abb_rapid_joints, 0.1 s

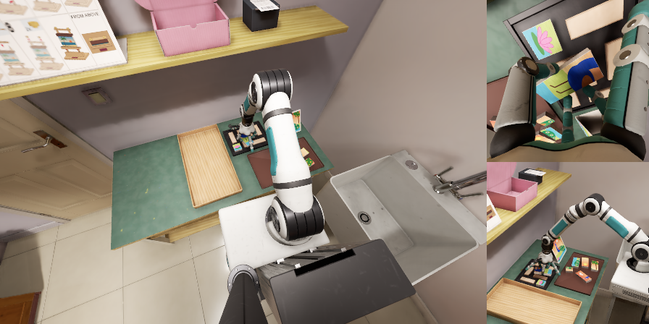R joints 4 56 89 0 30 64, 662 -37 82, 9 -1 -100, 37 -93 4, 56, tips 0 -36 147, 108 -36 133, 21 29 147, -21 29 147, -110 -36 132. Torso joints 809. Base. Camera 8 168 938, 48 -14 -87, -27 -96 0
MoveAbsJ [3.6,55.8,89.2,0.1,29.7,64.2], vmax, fine, tool0;
g_MoveTo 55.8;
Set_thumb [0.0,-36.0,146.5];
Set_index [108.5,-35.9,133.1];
Set_middle [21.3,29.4,146.9];
Set_ring [-20.8,28.5,146.6];
Set_little [-109.7,-35.9,132.1];
Set_torso [808.7];
Set_base [0.0,0.0,0.0];

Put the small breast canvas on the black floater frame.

MoveAbsJ [3.3,60.7,81.6,-0.1,35.9,78.3], vmax, fine, tool0;
g_MoveTo 41.1;
Set_thumb [0.0,-33.7,145.9];
Set_index [108.8,-36.1,132.9];
Set_middle [20.4,28.0,146.6];
Set_ring [-19.8,26.4,146.1];
Set_little [-110.2,-36.2,131.6];
Set_base [-0.1,-0.2,0.0];
